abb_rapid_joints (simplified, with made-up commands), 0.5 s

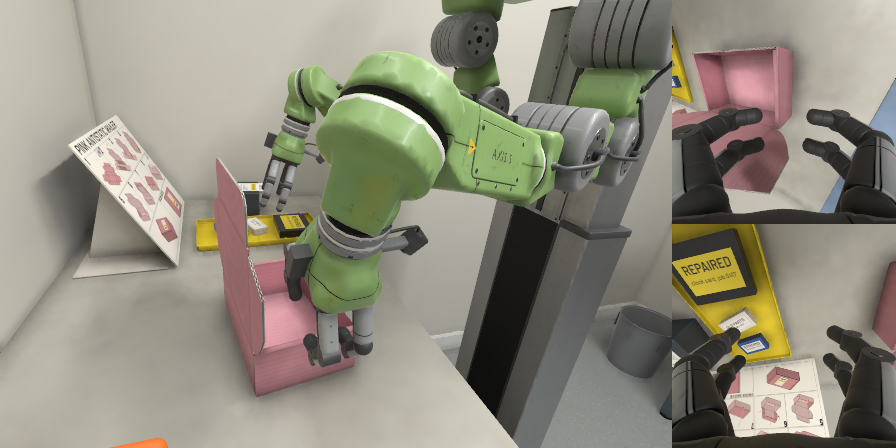R joints -4 -31 85 61 38 -120 -40, 521 -179 138, 31 -3 -95, 10 99 0, 97, tips 19 -57 147, 18 56 147, -18 56 147, -18 -57 147. L joints 27 -3 86 20 80 -141 -46, 517 300 150, 6 -43 -90, -14 89 -43, 43, tips 19 30 130, 18 -29 130, -18 -29 131, -18 29 131. Torso joints 762. Base. Camera 598 630 410, -26 -89 -39, -97 25 7
T_ROB_R: MoveAbsJ [-4.0,-31.1,84.8,61.1,37.8,-119.7,-40.1], v10, fine, tool0;
T_ROB_R: g_MoveTo 96.5;
T_ROB_R: Set_thumb [18.9,-56.5,146.9];
T_ROB_R: Set_index [18.4,56.0,146.7];
T_ROB_R: Set_middle [-18.4,56.4,146.9];
T_ROB_R: Set_ring [-18.4,-56.6,146.9];
T_ROB_L: MoveAbsJ [26.5,-3.0,86.3,19.6,80.3,-140.9,-45.6], v10, fine, tool0;
T_ROB_L: g_MoveTo 43.0;
T_ROB_L: Set_thumb [18.5,29.6,130.5];
T_ROB_L: Set_index [18.4,-29.3,130.2];
T_ROB_L: Set_middle [-18.4,-29.2,130.7];
T_ROB_L: Set_ring [-18.4,29.0,130.7];
Set_torso [761.7];
Set_base [0.0,0.0,0.0];

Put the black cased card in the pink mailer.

T_ROB_R: MoveAbsJ [-4.9,-28.1,85.6,56.6,36.8,-124.2,-17.9], v40, fine, tool0;
T_ROB_R: g_MoveTo 96.8;
T_ROB_R: Set_thumb [18.9,-56.4,147.0];
T_ROB_R: Set_index [18.4,56.4,146.6];
T_ROB_R: Set_middle [-18.4,56.7,146.9];
T_ROB_R: Set_ring [-18.4,-56.9,146.9];
T_ROB_L: MoveAbsJ [26.5,-2.9,87.7,17.8,80.0,-140.5,-45.9], v20, fine, tool0;
T_ROB_L: g_MoveTo 42.6;
T_ROB_L: Set_thumb [18.5,29.1,130.2];
T_ROB_L: Set_index [18.4,-29.6,130.3];
T_ROB_L: Set_middle [-18.4,-29.5,130.2];
T_ROB_L: Set_ring [-18.4,29.4,130.1];
Set_torso [758.0];
Set_base [0.2,0.3,0.0];
